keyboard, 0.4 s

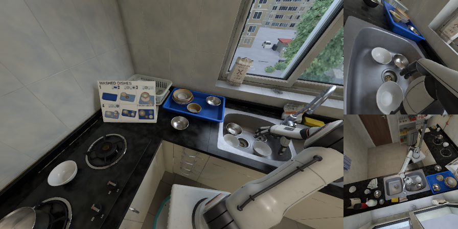R 648 687 405, 0 100 -1, -50 1 87, 133, tips 21 -11 177, 34 144 178, 9 143 178, -14 58 93, -30 55 85. Base. Camera 1480, 0 71 71, 100 0 0

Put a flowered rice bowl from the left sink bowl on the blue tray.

> a1 f4 w1 x1
